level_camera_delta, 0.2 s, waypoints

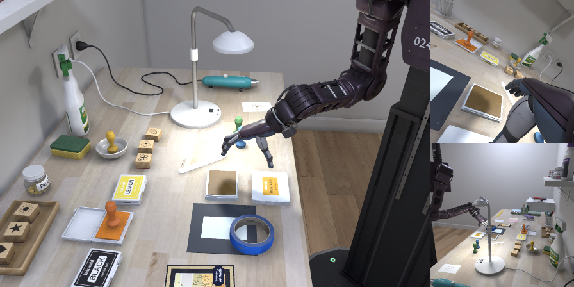R 81 588 785, -12 99 -11, -94 -8 32, 81, tips 13 -21 98, 18 99 98, 3 100 99, -11 100 96, -24 97 79. Camera 672, 0 57 82, 100 0 0

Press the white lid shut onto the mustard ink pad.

R528505493507483495500t500500499i500500500m500500500r500500500l500500500
